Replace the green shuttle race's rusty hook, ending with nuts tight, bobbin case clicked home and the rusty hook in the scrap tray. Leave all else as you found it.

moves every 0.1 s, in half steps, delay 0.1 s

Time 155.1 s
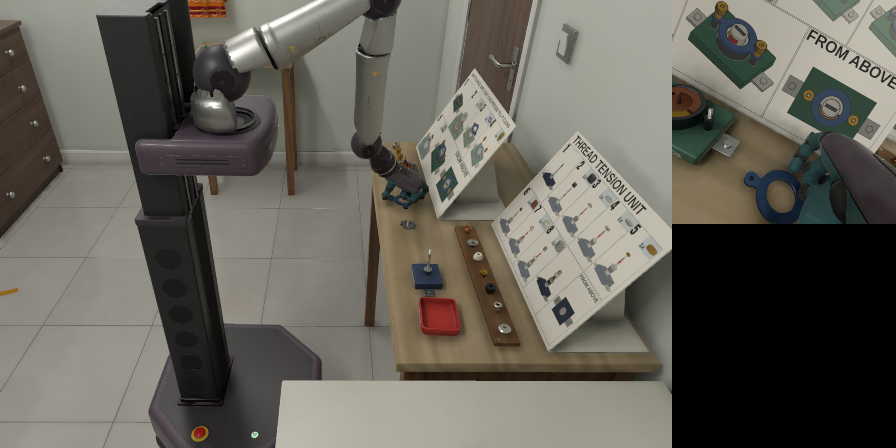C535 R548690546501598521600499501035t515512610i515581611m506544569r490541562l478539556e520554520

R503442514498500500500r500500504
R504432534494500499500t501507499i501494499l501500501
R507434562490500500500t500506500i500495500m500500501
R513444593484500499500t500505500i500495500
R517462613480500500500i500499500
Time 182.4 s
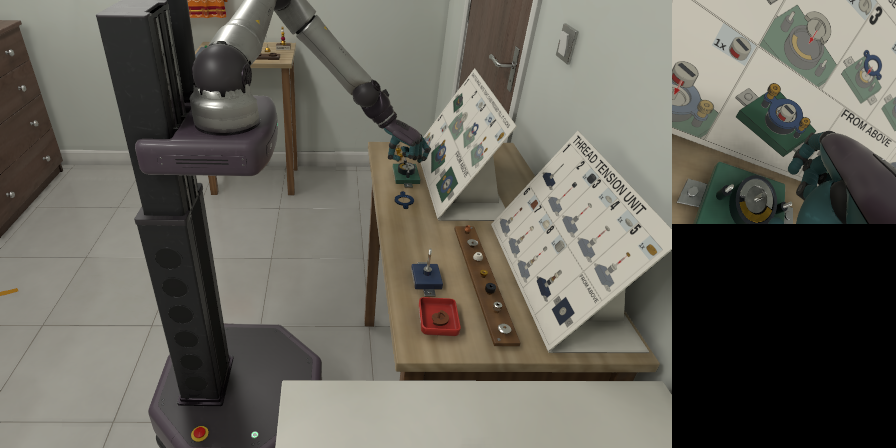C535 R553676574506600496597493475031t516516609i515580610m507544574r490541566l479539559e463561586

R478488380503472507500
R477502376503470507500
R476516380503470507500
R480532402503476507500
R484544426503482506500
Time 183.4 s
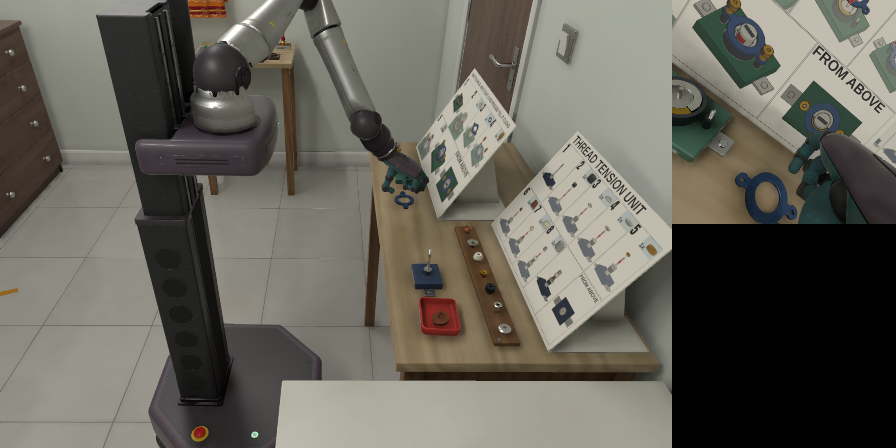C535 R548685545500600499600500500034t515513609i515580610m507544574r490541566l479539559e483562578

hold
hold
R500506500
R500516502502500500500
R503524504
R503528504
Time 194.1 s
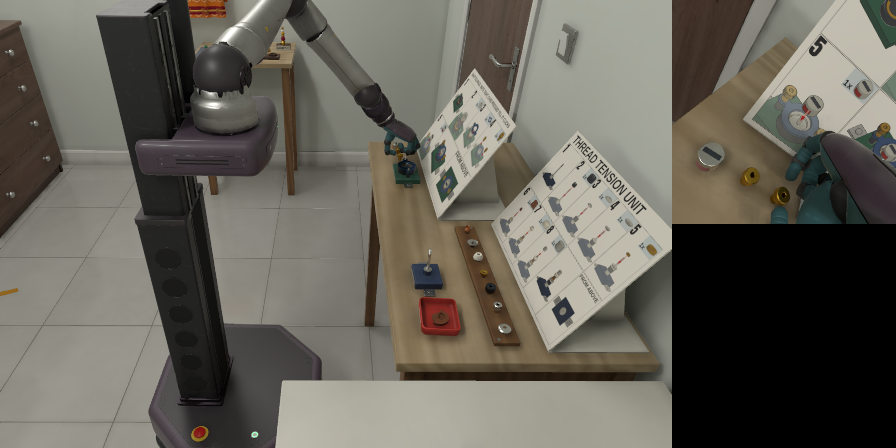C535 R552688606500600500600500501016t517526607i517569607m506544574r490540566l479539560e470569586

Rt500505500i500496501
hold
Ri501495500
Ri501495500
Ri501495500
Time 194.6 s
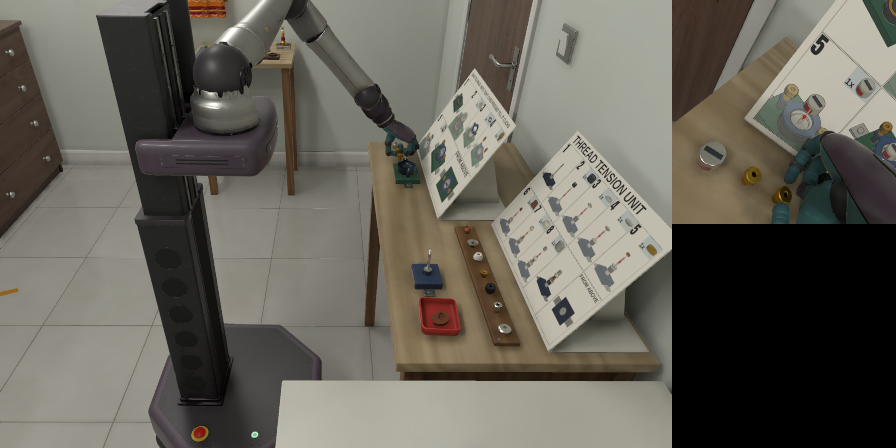C535 R552688607500600500600500501009t517530607i518565608m506544574r490540566l479539560e470569586

Rt500501499i500495500
Rt500502500i500495500
Rt500503500i500495500
Ri500499500
Rt501501498i501498498r500500499l500500499
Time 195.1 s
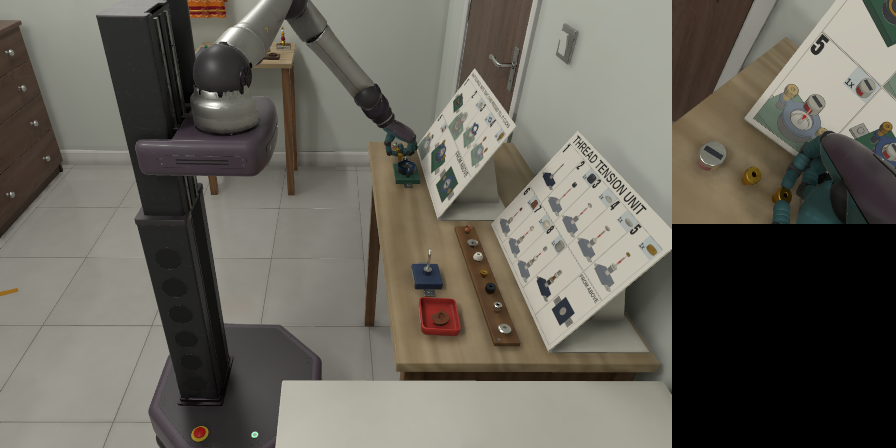C535 R552688607500600500600500501004t517532607i518559609m506544574r490540566l479539560e470569586

Rt501504497i501495496m500500497r500500497l500500497
Rt501506497i501493496l501500497
Rm500500497r500500497
Ri501492496m500500497r500500497l501501497
Rt500506497m500500497
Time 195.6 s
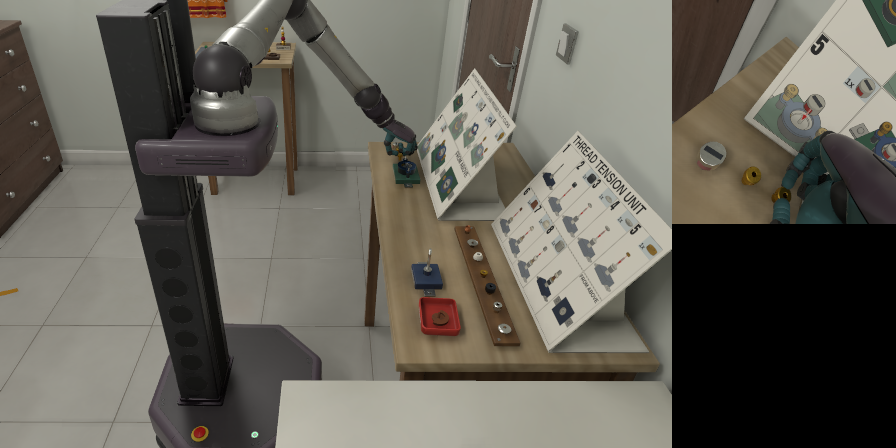C535 R552688607500600500600500501004t518533606i518559608m506544571r490540563l479539557e470569586

Rm500500497r500500497
Rm500500497r500500497l500500498
hold
Rm500500497r500501497l500500498
R500496498
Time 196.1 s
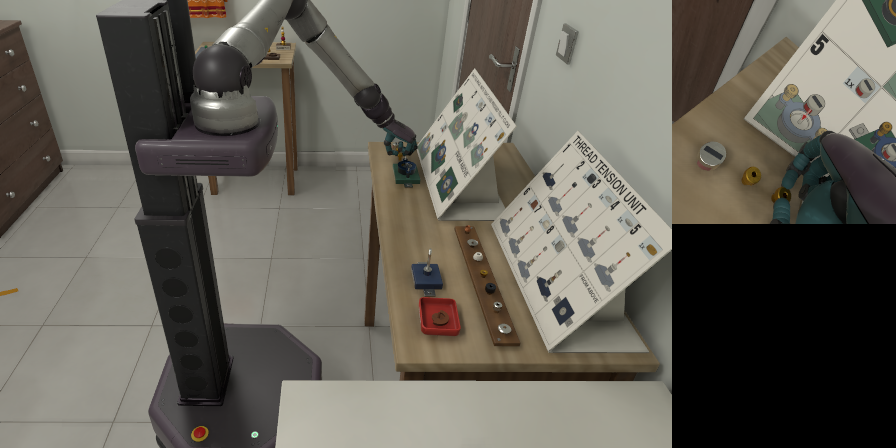C535 R552688607500600500600500501003t518533606i518559608m506544567r490540559l479540553e470569586

R500490498m500500497l500501498
R500482498
R498472498m500501498r499501499
R498468498
R498468498
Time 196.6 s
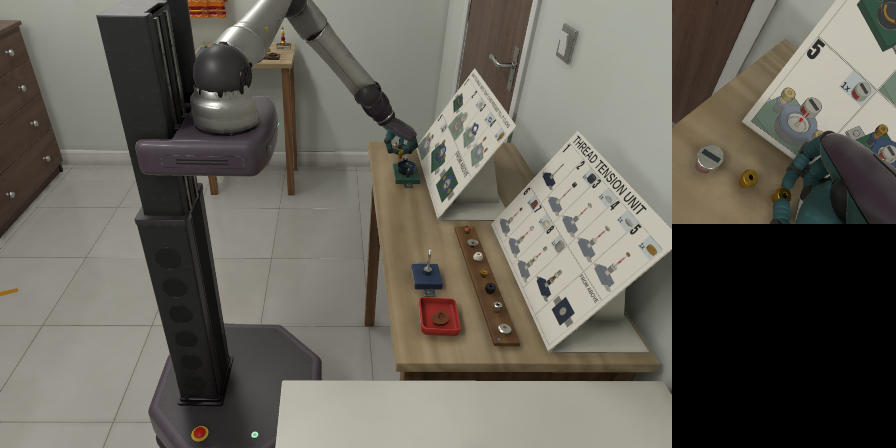C535 R552686607500600500600500501004t518533606i518559608m506544563r490541557l478541551e470567586

R498474498i502492496r500501499l500501500
hold
hold
hold
hold
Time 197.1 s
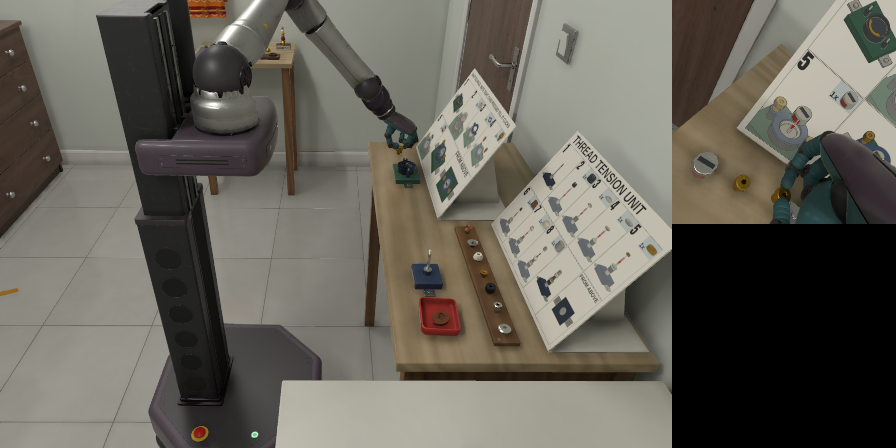C535 R552682607500600500600500501004t518533606i519559608m506545563r490543556l478542551e469564584

R498488498
R497478496
R498466490
R500462480
R502462457
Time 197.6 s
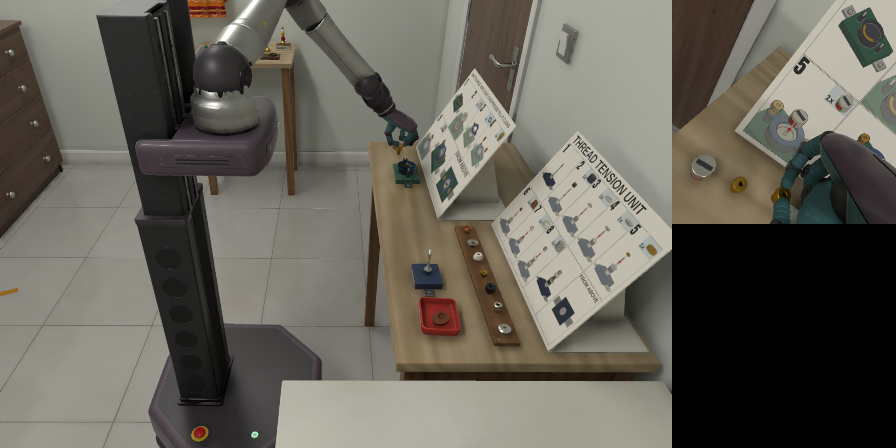C535 R552679606500600500600500501004t518533606i519559608m506545563r490543556l478542551e469560583

R502468435
R503476408
R504486391
R505492385
R504498389498500500500
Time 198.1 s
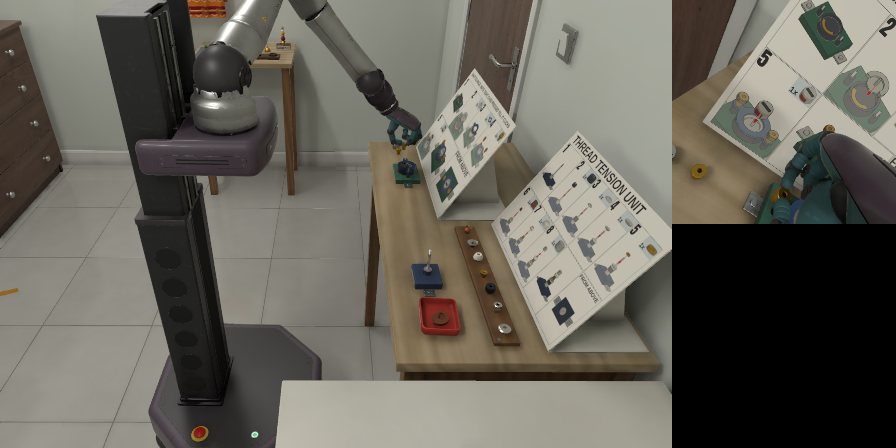C535 R553674591500600500600500501004t518533606i519559608m506545563r490543556l478542551e471553579

R502502404
R503506418
R503510440
R502512457
hold
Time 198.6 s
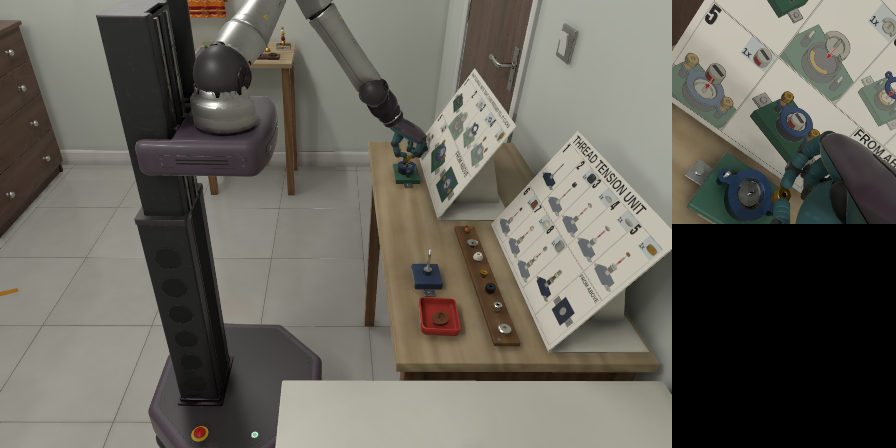C535 R554675574500600500600500501004t518533606i519559608m506545563r490543556l478542551e475552577

hold
hold
hold
hold
R497502496502500500500
R497506496
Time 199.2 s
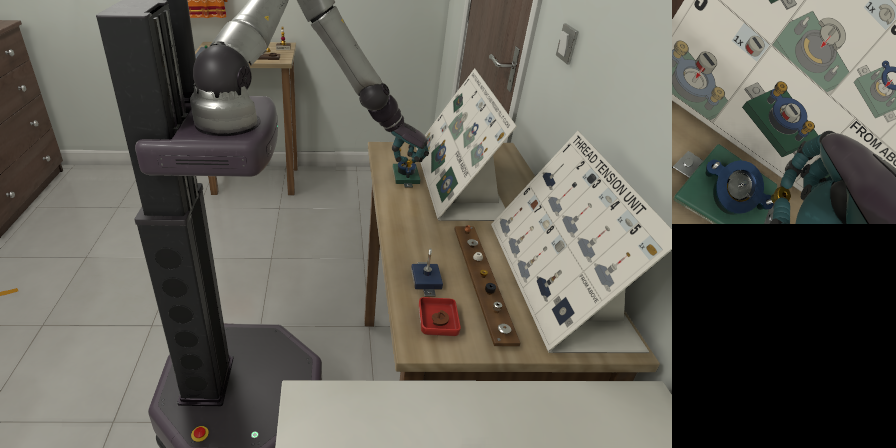C535 R554676572500600500600500501004t518533606i519559608m506545563r490543556l478542551e476553577

R497508496
R498510498
R498510498
R498510498
hold
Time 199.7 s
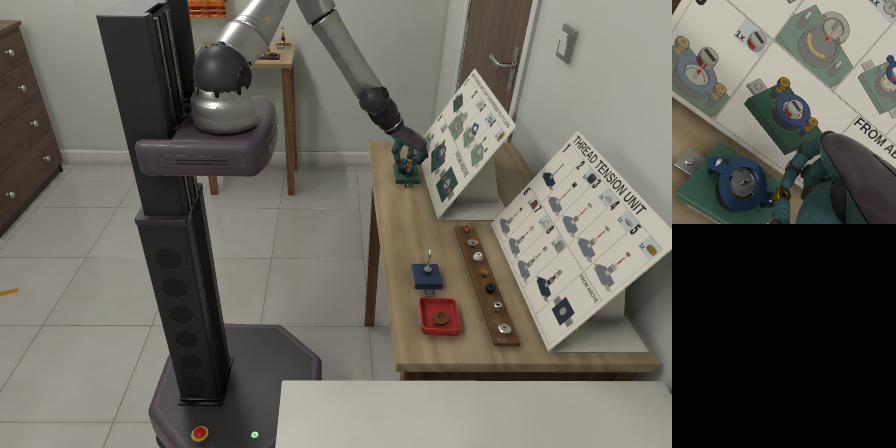C535 R554678572500600500600500501004t518533606i519559608m506545563r490543556l478542551e476555578

hold
hold
Rt500504498i500493496
Rt500501500i500498499
Rt500499500i500501500
Rt500496500i500503500
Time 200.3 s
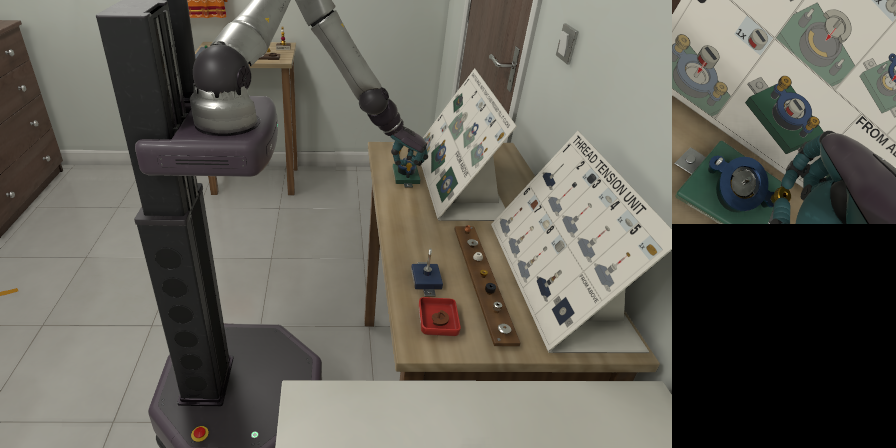C535 R554679572500600500600500501004t518533606i518559608m506545563r490543556l478542551e476555578

Rt500494500i500505500
Rt499492500i499510499m500499505r500500503l501498503
Rt499495500i499508499m500499506r500499504l500499503
Ri499504499m500500506r500498507l500499504
Rm500500506r500499504l500499502
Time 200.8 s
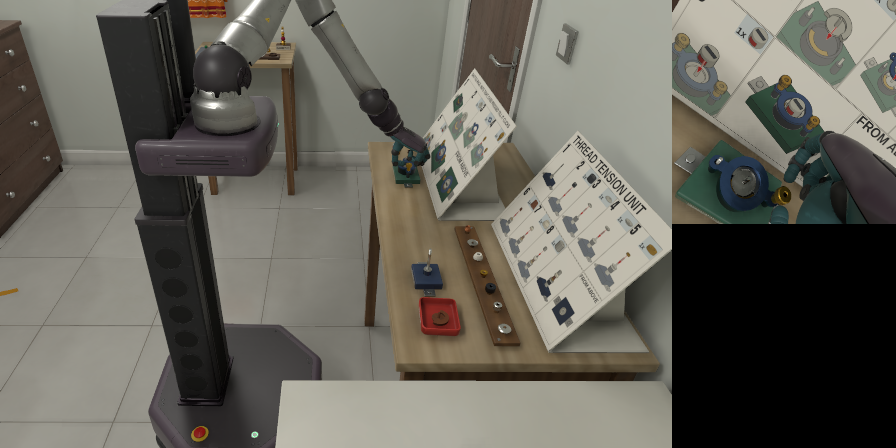C535 R554679572500600500600500501017t517525606i518569608m506544567r490542559l478541554e476555578

R498500498m500500506r500500504l501498504
R498502498r500500502
Rr500500502l501499504
Rr500500502l500500502
Rr500500502
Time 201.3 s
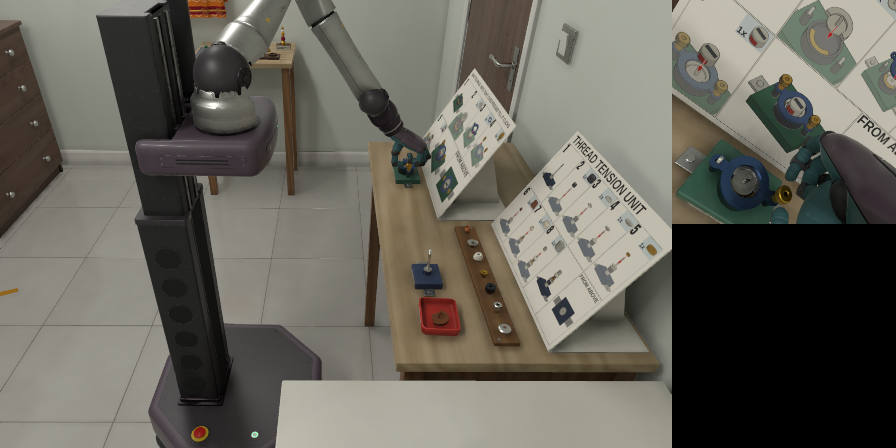C535 R554679572500600500600500501016t517525606i517569607m506544574r490541564l479539559e476556578

Rr500499501
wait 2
R488498500
R480500500
R476500492
R478500482
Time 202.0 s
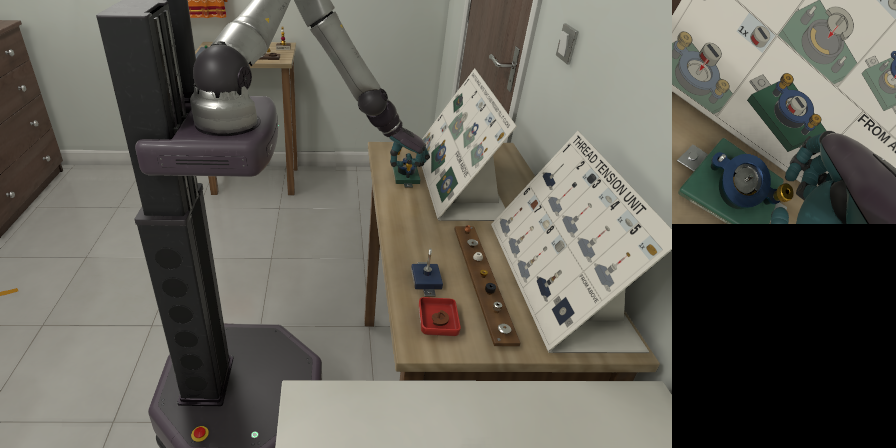C535 R553679572500600500600500501016t517525606i517569607m506544574r490540566l478539559e475556579

R479498477
R474496478i500498500
R470494489
R468492502
R472494515i500496499
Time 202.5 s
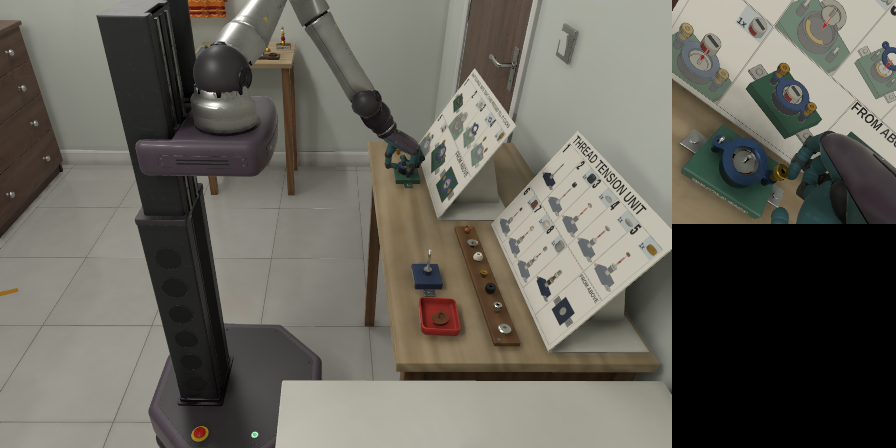C535 R548679568500600500600500500017t517525606i517570608m506544574r490540566l478539559e471555580

R478494524
R490498532i500497499
R501502536
R512506530
R520508521i499501501
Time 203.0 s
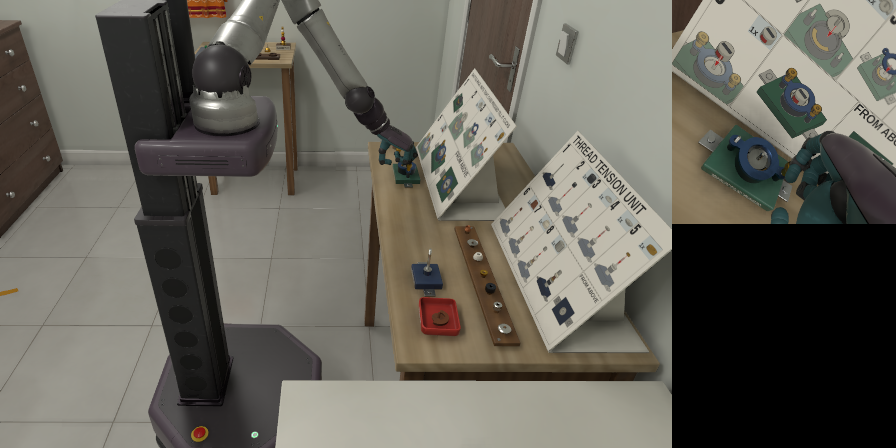C535 R545678574500600500600500500015t517525606i518566606m506544574r490540566l478539559e468555582

R525506505i499502501
R528504495
R523500481
R516500475i500501500
R504498469e506506501
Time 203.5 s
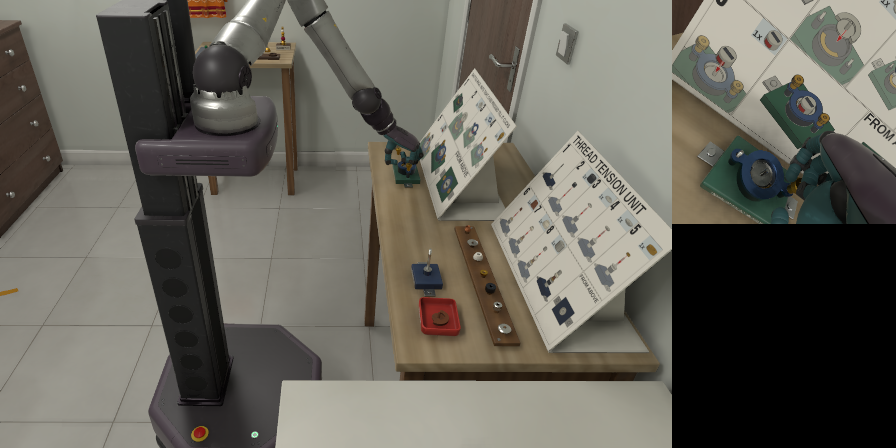C535 R550680574500600500600500501016t517525606i517568608m506544574r490540566l478539559e473556580

R495498464e499504504
R482496469e489504506
R475496476e483500507
R470494489i500497499e475498509
R468494502e471496509
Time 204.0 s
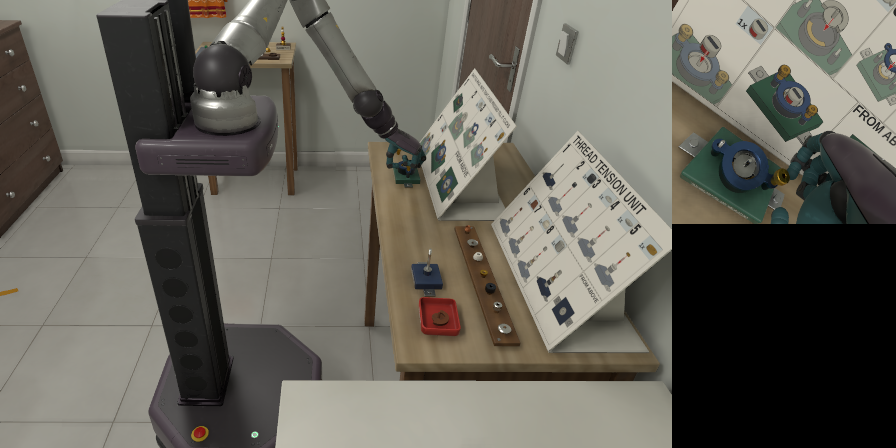C535 R549679569500600500600500501017t517525606i517571608m506544574r490540566l478539559e472556581

R472494515e471496509
R478494524i500497499e475496507
R490498532
R499500539i500498500
R512506532
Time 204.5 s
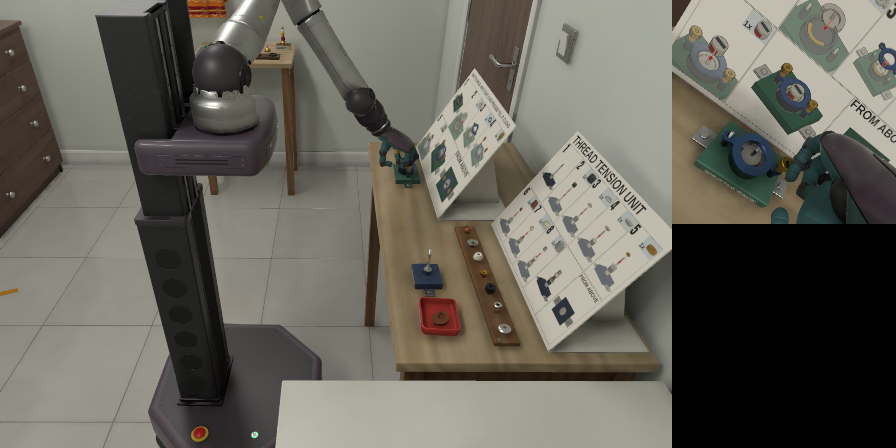C535 R545678572500600500600500500015t517525606i517566606m506544574r490540566l478539559e467556582

R521508523
R525506505i499501501
R528502495i500502501
R523502481
R515500473
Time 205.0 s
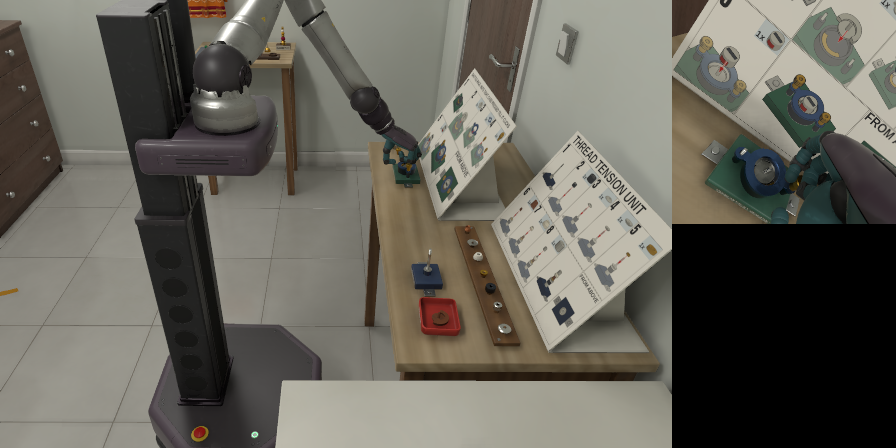C535 R549680575500600500600500501016t517525606i517568608m506544574r490540566l478539559e472556581

R504500469
R494498467
R484496470
R475496476
R470494489i500497498
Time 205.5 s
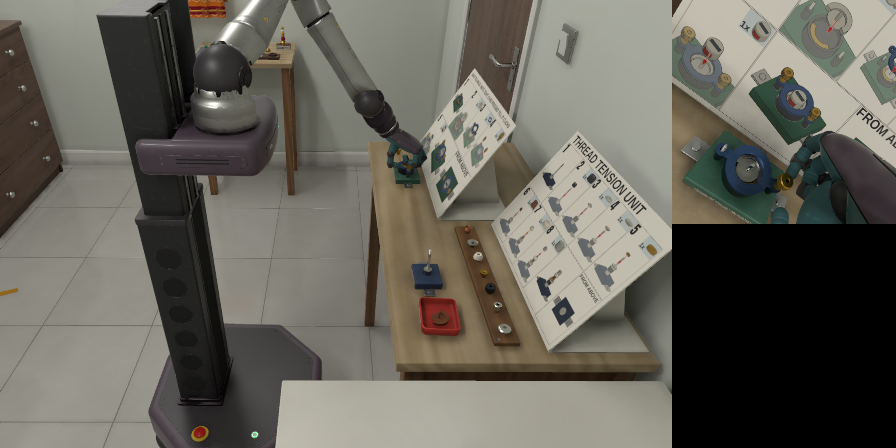C535 R550680569500600500600500501018t517525606i517571609m506544574r490540566l478539559e473556580

R468494502
R472492515i500496498
R478494524
R488496533
R499502537
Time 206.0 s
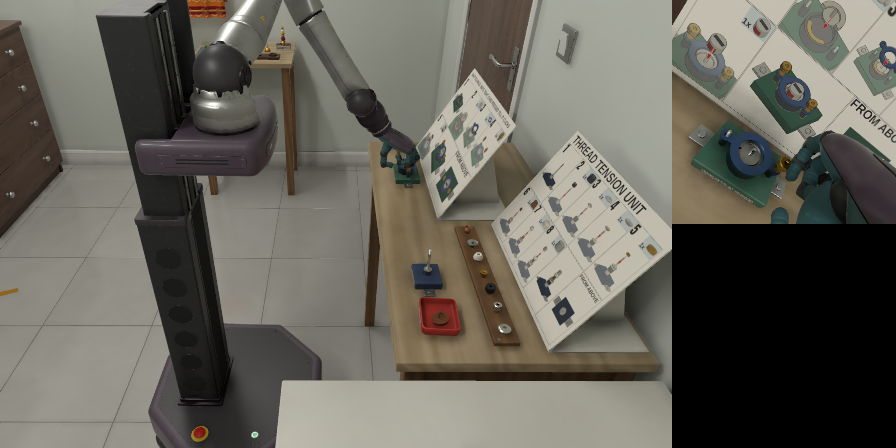C535 R545678570500600500600500500016t517525606i517567606m506544574r490540566l478539559e468555582

R512506532i499500501
R521506523i499501502
R526506507
R527504493i499502501
R523502480i500501500
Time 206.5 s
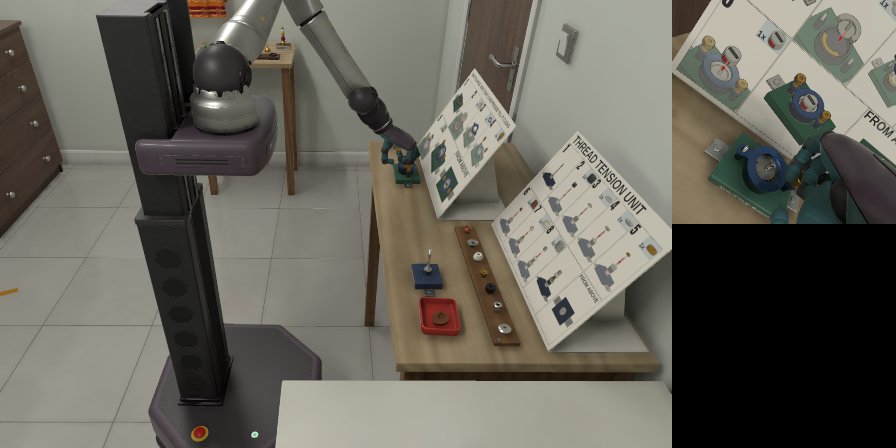C535 R548680576500600500600500501016t517525606i517567608m506544574r490540566l478539559e471556581

R517500472
R506498468
R496498466
R482496471
R473496477
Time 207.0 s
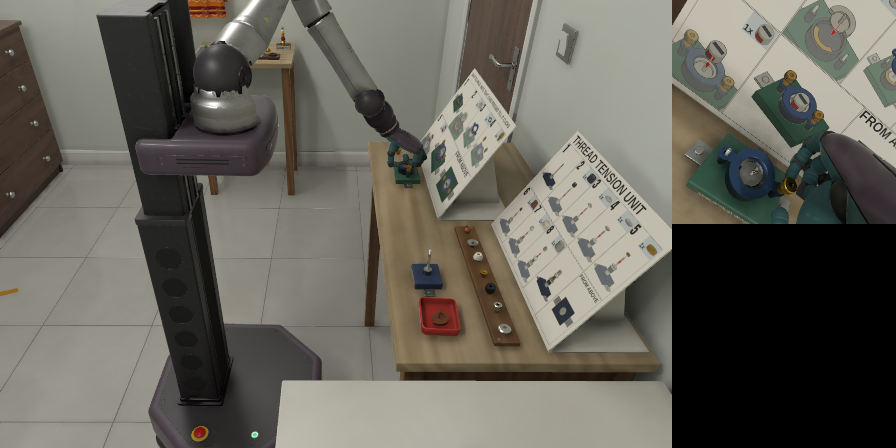C535 R551680571500600500600500501017t517525606i517570608m506544574r490540566l478539559e474556580

R468494490
R468492502i500497499
R472492515
R480494524
R488498533i500498499
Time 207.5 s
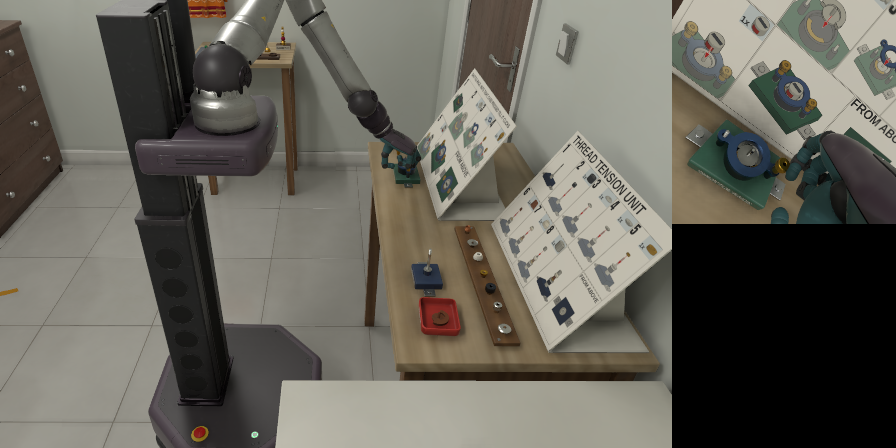C535 R546679569500600500600500500017t517525606i517569608m506544574r490540566l478539559e469555581

R499502537
R511506535
R519508525
R526506507i499501501
R527502493i500501501
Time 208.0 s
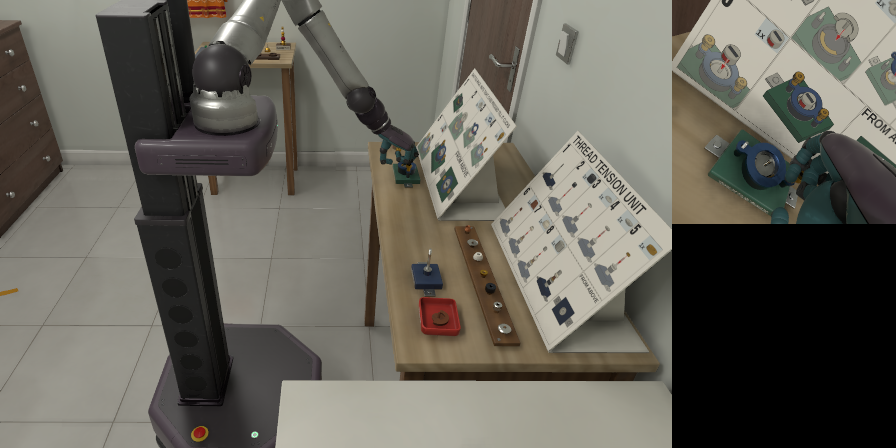C535 R547680576500600500600500501016t517525606i517567607m506544574r490540566l478539559e470556582

R523502480i500501501
R518500474
R518496478i500501500
R521492480
R516492489i499501500
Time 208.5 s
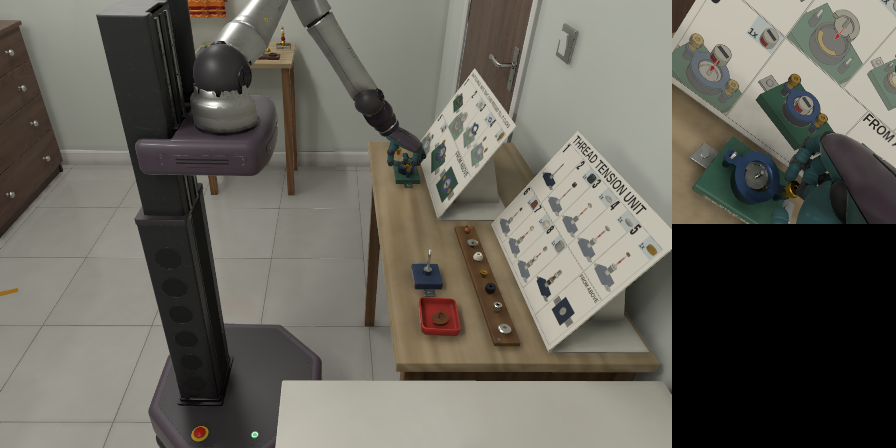C535 R552680572500600500600500501016t517525606i517568608m506544574r490540566l478539559e475556579

hold
hold
Ri500499500
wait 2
R489502498
R481506497
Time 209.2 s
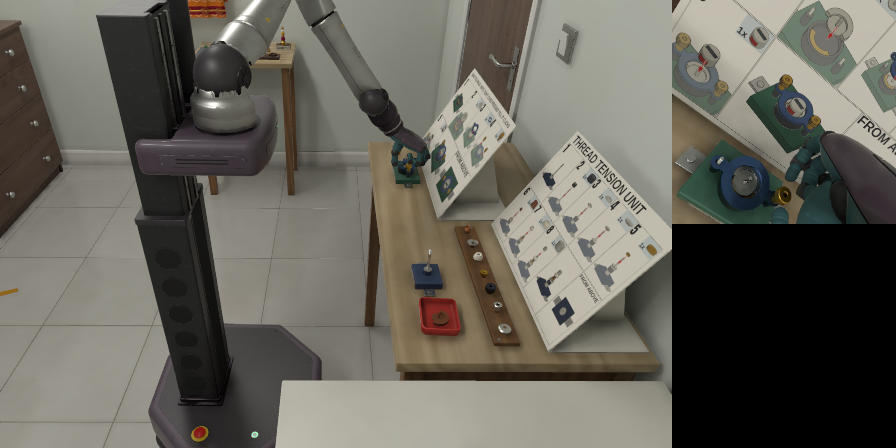C535 R554679572500600500600500501016t517525606i517568608m506544574r490540566l478539559e476555578

R478504490
R478502482
R478498478e480506512
R474496480e474504513
R468494492e472502511
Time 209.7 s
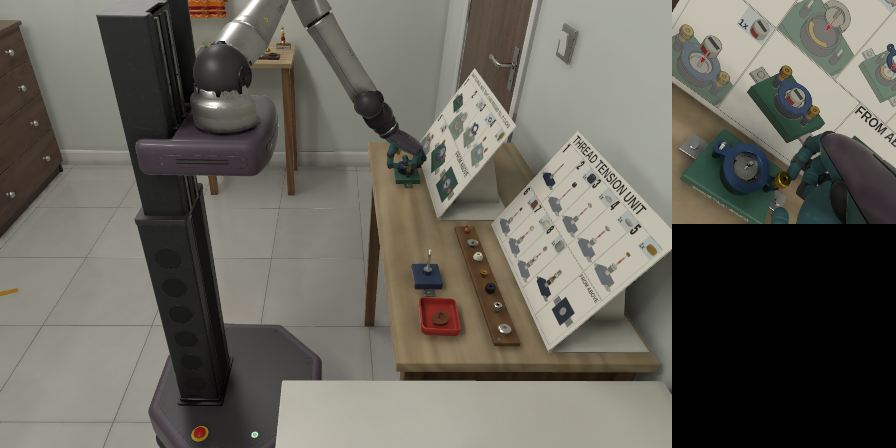C535 R550680569500600500600500501017t517525606i517570608m506544574r490540566l478539559e473556580

R468494502e466498513
R472494515e469498510
R478494524i500497499e473498509
R490498532e483500505
R499502539i500498499e493502503
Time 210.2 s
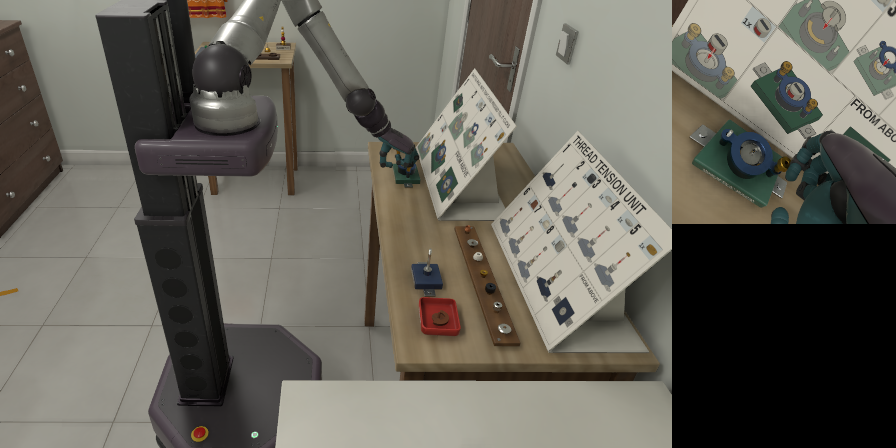C535 R545678571500600500600500500016t517525606i517567607m506544574r490540566l478539559e467556582

R512506532e506506501
R521508523i500501501e518506497
R527506505e527506493
R527504493i500502501e531502490
R523502481e527502491
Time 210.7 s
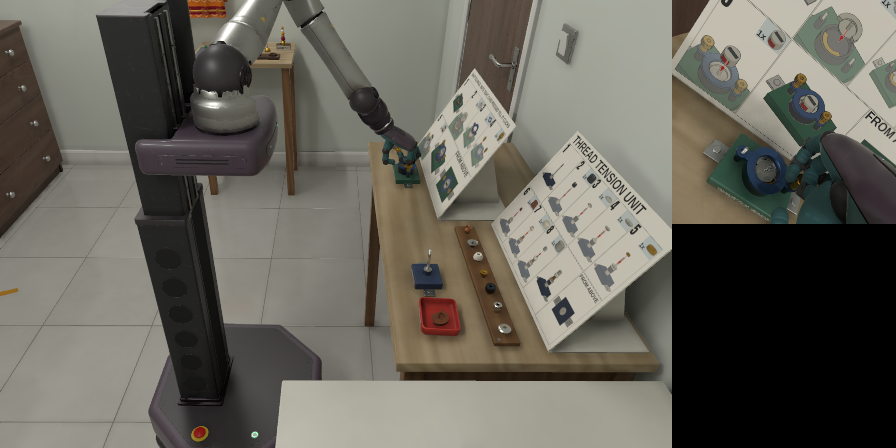C535 R548680575500600500600500501016t517525606i517567607m506544574r490540566l478539559e469557582

R515500473e523502492
R504500469e513500495
R496498466e506500499
R484496470i499499500e493500503
R476496478e485496505
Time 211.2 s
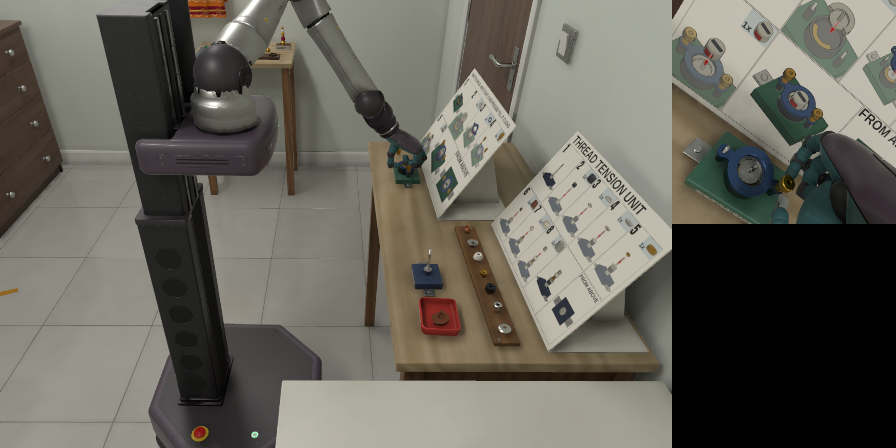C535 R551680570500600500600500501017t517525606i517571608m506544574r490540566l478539559e473557580

R468494492i500497499e473498509
R468492504e471496509
R472494515e471496509
R478494524i500497499e473496507
R486494535i500497499e477498506
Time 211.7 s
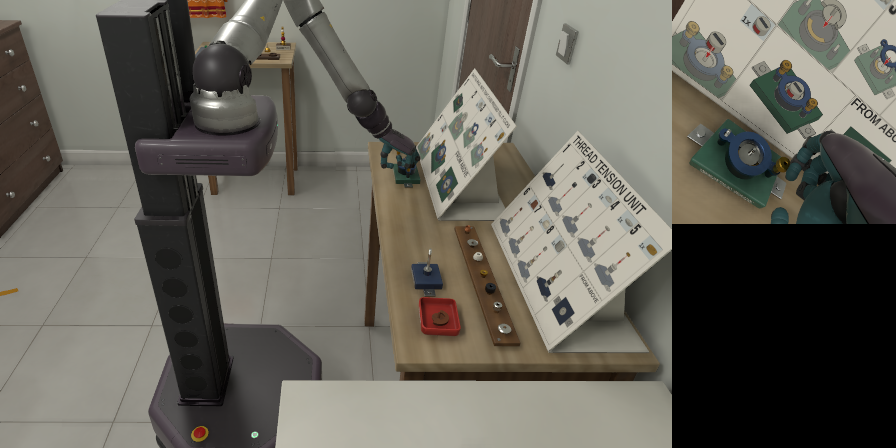C535 R545679569500600500600500500017t517525606i517569607m506544574r490540566l478539559e468556582

R494496546e484496503
R508502541e502500500
R524504528i499501500
R529506505i500502501
R532506486
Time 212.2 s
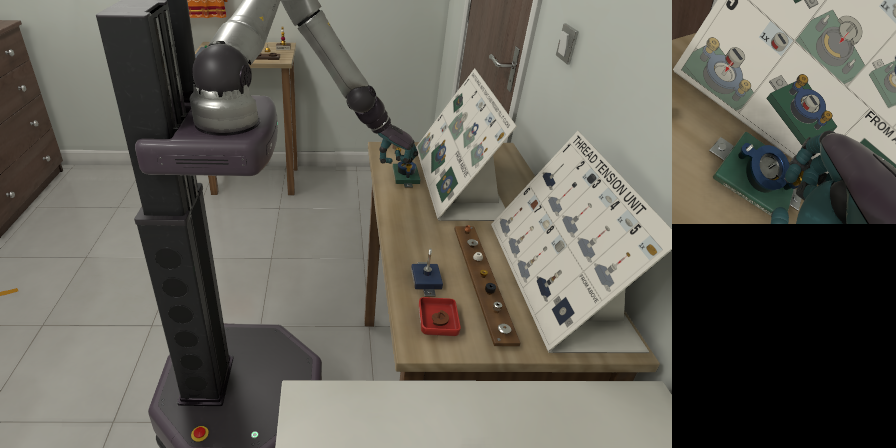C535 R547679577500600500600500501016t517525606i517567607m506544574r490540566l478539559e469556582

R525504473
R518502466
R506500466
R495498464
R482496471
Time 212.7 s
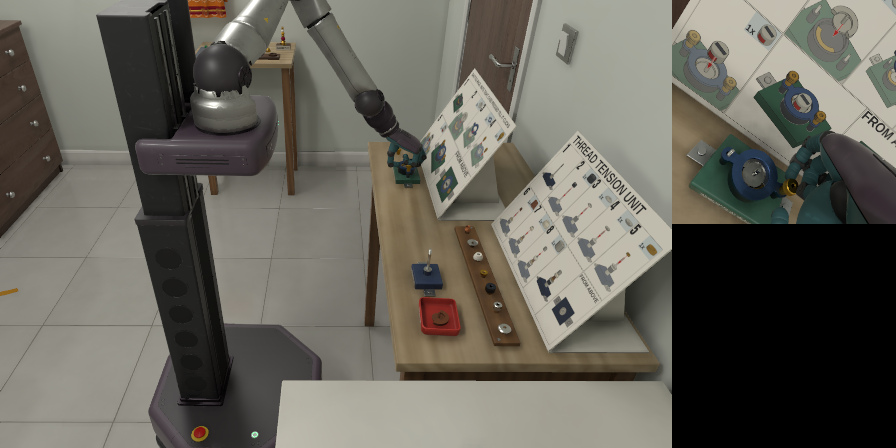C535 R551680571500600500600500501017t517525606i517570608m506544574r490540566l478539559e474557580

R477496476
R482496479i499497499
R494496481i500496499
R513498492
R525500505i500499500
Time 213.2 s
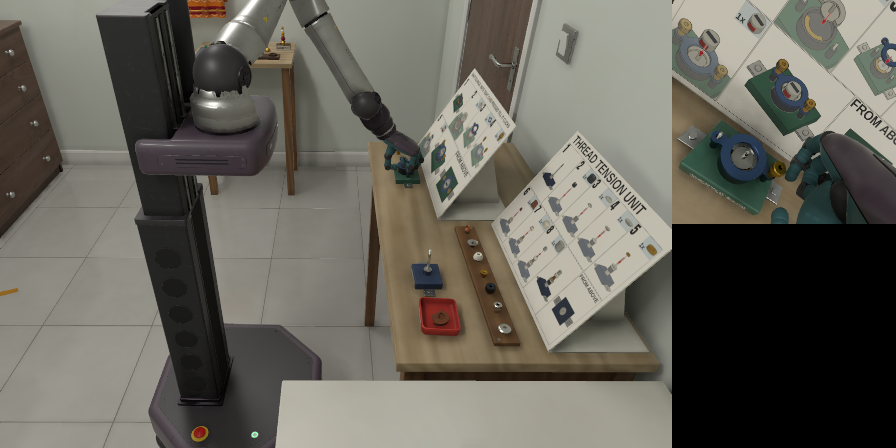C535 R549680567500600500600500501016t517525606i517568608m506544574r490540566l478539559e474556580

R526498522i500501500
R524494528
R515492524
hold
hold
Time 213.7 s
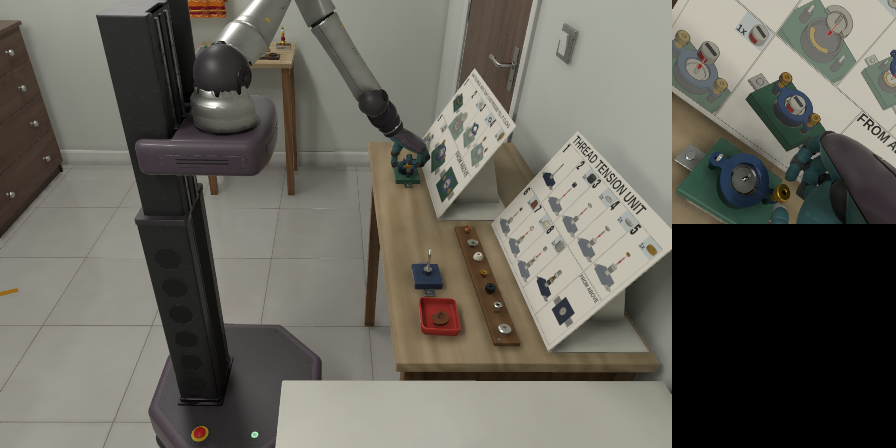C535 R554679572500600500600500501016t517525606i517569608m506544574r490540566l478539559e476556578

hold
hold
R498500500500484498500t501505500i501496500
R498500500500468498500
R498502498500456500500i500496500
R498500498500450500500t500500499i500498499e535494479
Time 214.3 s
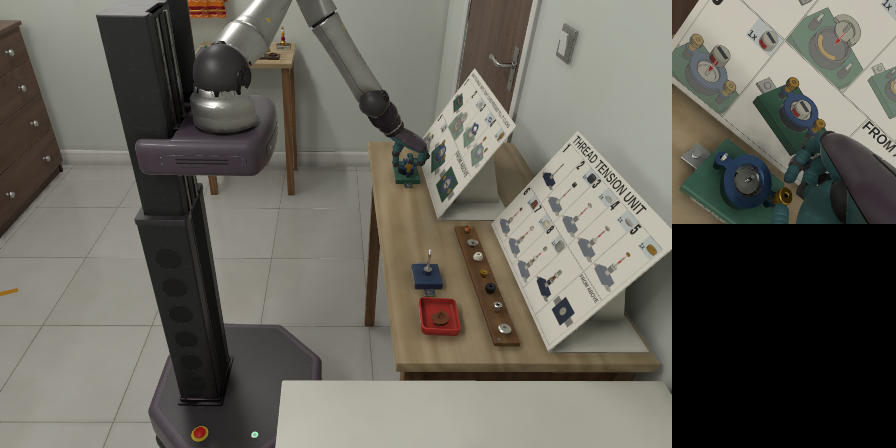C535 R554680572500600500599500514010t517529606i518565608m506544574r490540566l478539559e479555577

R500498498500448500500t500501500i500499500
R498498498500448500500t500500499i501497499
R498498498500450500500t500501501i500500501
R498500498500450500500t500502499i500497499m500500499
R498498498502448500500t500500501i499501501m500500501e540502474
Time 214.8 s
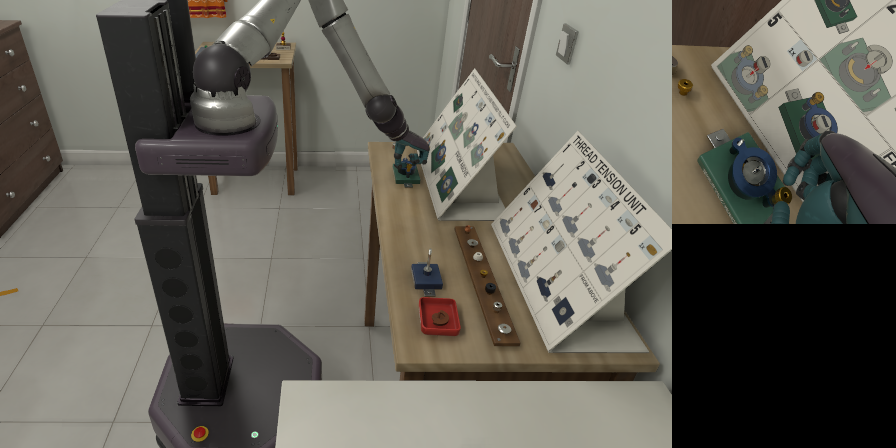C535 R554680572501600499588500548008t517530606i518563608m506544574r490540566l478539559e486554572

R500498498502448500500
R500498498500448502500m500500501
R498498498500452502500i500501500
R498498498500466502500
hold
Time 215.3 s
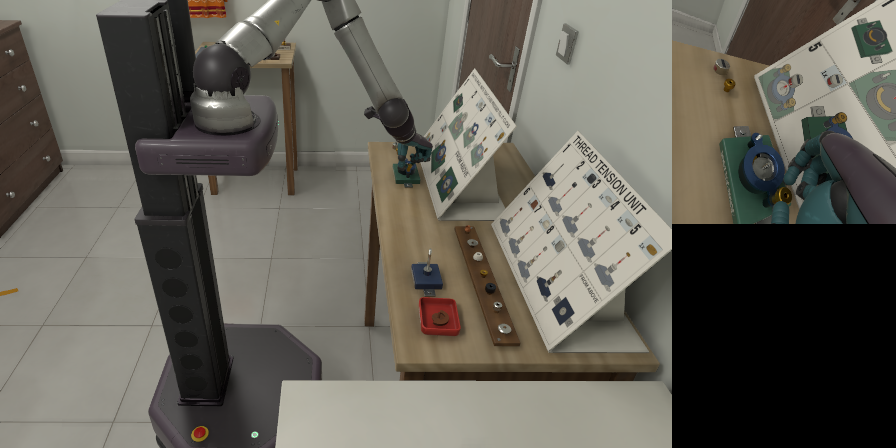C535 R554680572500600500566500575009t517530606i518564608m506544575r490540566l478539559e493555567

R497498496500492500500
Rt500505500i500495500
hold
R498500498i501495500
Rt500498500i501495500
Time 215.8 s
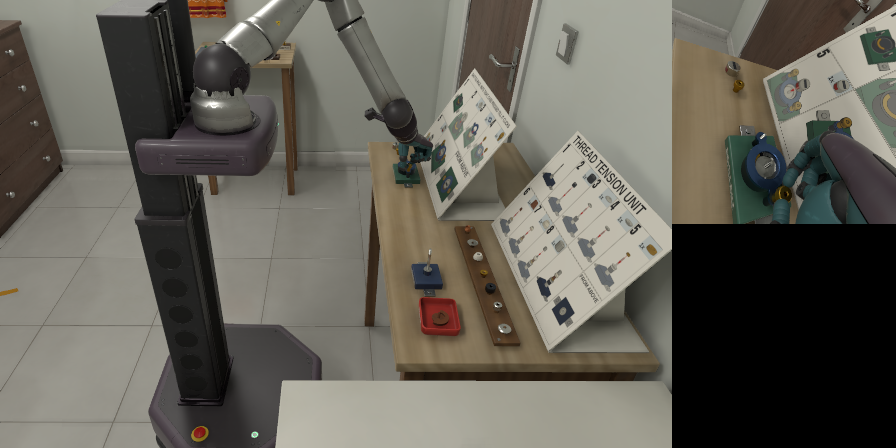C535 R554680572500600499564500577004t517533607i518560608m506544575r490540566l478539559e494555567

Rt501501498i501497498m500500499
Rt501506496i501494496m500500497r500500497l501501498
Rt501509495i501493495
Rt500504498i500496498m500500497r500500497l501501497
Rm500500497r500500497
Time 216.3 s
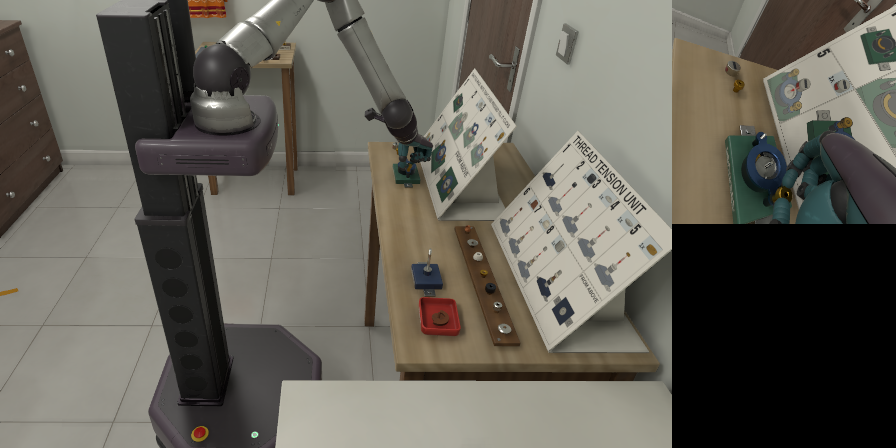C535 R554680572500600499564500577004t518533606i518559608m506544572r490540563l479540557e494555567

Rm500500497r500500497l500500498
Rt500504498i501495497m500500497r500500497l500500498
Rm500500497r500500497l500500498
Rm500500497l500501498
R500498498502510500500i501494497m500500497r500501497l500501498
R500498498502530500500t500505498m500500497l500501498e479500516
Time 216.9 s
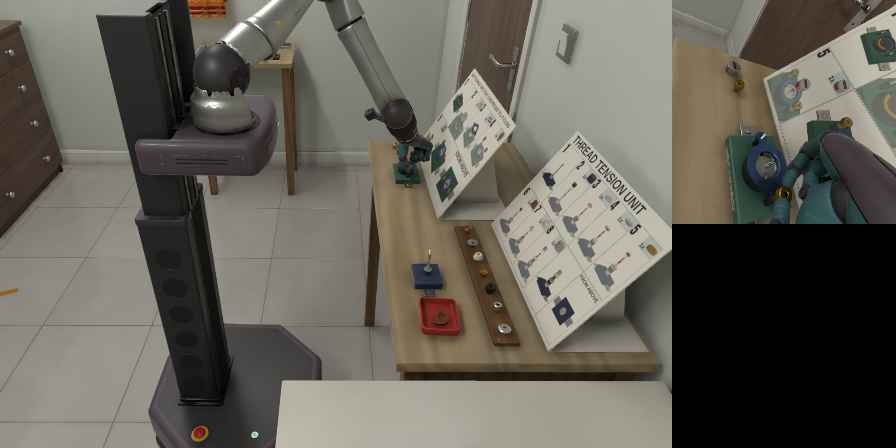C535 R554680572500600500564500577004t518533606i518560608m507544566r490540559l479541554e494555567

R498498498500546500500m500500497l500501498
R498498498500556500500i501493496m500501498r500501499
R498498498500560500500t500507497i501492496
R498498498500562500500t501508496i502491495m500501499r499502499
R498498498500564500500
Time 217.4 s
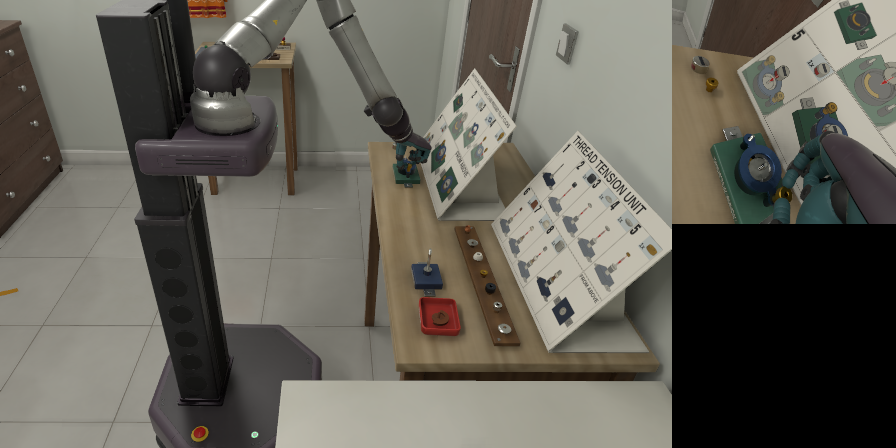C535 R554680572500600500585500552004t517533606i518559608m507545563r490541557l478542551e487554571

R498498498500564498500
R498498498500562498500
R498498498500562500500
R498498498500562500500
R498498498500562500500
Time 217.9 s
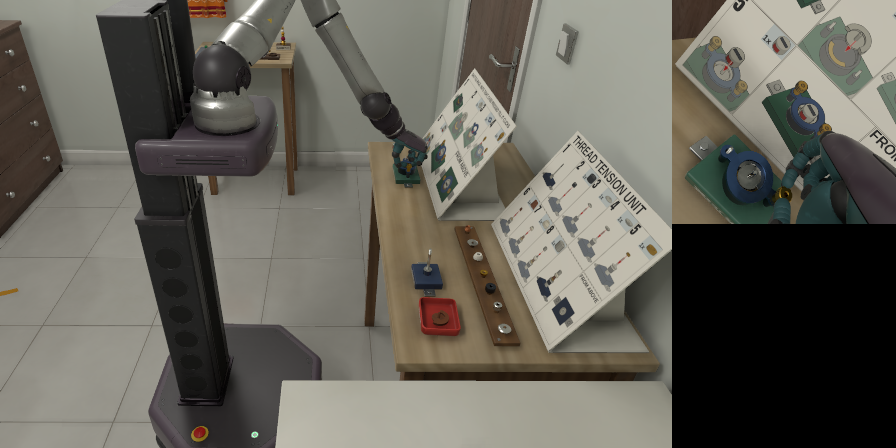C535 R554680572500600500599500511004t517533606i519559608m507545562r490543556l478542551e477556578

R498498498500562500500
R498498498500562500500
R498498498500552500500
R498498498500534500500
hold
